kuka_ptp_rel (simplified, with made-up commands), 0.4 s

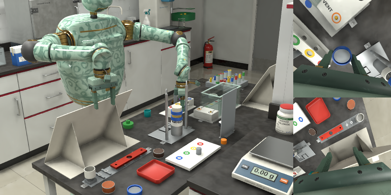R joints 109 57 -103 94 130 -105 84, 502 -342 277, 0 0 -100, -25 -97 0, 67. L joints 86 40 -108 92 102 -77 115, 489 223 76, 1 0 -100, 61 -79 1, 57. Torso joints 341. Base. Camera 1520 -1208 794, -63 69 -35, 75 66 -3

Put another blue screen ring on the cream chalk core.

R: PTP_REL {A1 -0.08, A2 -0.02, A3 0.01, A4 -0.06, A5 -0.05, A6 0.05, A7 -0.06}
L: PTP_REL {A1 7.97, A2 -4.98, A3 1.96, A4 5.54, A5 8.90, A6 -9.18, A7 -1.49}
L: GRIP(42.6)
